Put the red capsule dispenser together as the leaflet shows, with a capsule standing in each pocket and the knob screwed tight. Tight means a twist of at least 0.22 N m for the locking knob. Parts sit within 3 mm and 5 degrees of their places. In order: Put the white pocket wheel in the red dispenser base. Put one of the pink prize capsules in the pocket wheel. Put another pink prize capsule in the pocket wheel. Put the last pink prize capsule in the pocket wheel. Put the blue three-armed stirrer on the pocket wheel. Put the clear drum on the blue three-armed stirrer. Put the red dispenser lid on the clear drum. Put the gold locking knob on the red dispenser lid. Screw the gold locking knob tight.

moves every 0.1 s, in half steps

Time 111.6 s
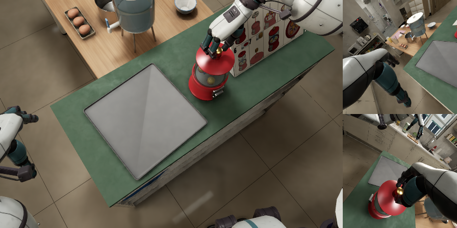C569 R547675374500600500411500455025t522535653i534580654m509580655e670651356 L418659287500600500522500402119t521514652i530370654m506370654e443689192

Rt500503500i500497500m500500499
Rt500505499i500499500m499496499
Rt501512497i499495499m499492497
Rt501513496i499495498
R500500500500508500500t501513497i499494498m500491497
R500500500500532500500t501511497m500492497
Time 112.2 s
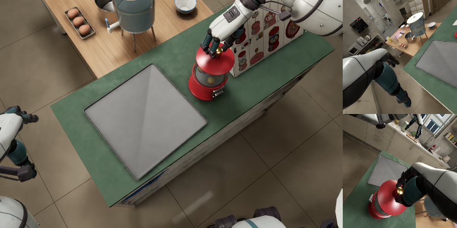C569 R547675374500600500408500460021t522537653i533578654m509578654e671651356 L418659287500600500522500402119t521514652i530370654m506370654e443689192

R500500500500556500500m500493498
R501500498500572500500e555454486
R503500499500578500500t501513497
R501500498500580500500t501514497m499492497
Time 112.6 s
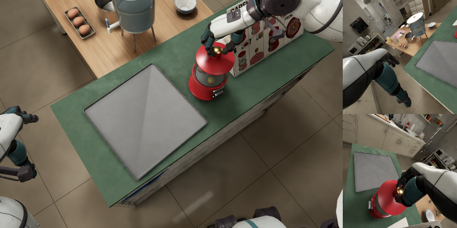C569 R547675374501600499401501512021t522537653i534578654m509579655e681642353 L418659287500600500522500402119t521514652i530370654m506370654e443689192

R500500500502578501500i499494499m499491497e524430478
R501502498502578501500t501512497i499495499
R501502498503578499500t501511497m500493497
R500502500501580498500t500509498i499496499m500493498e473468494
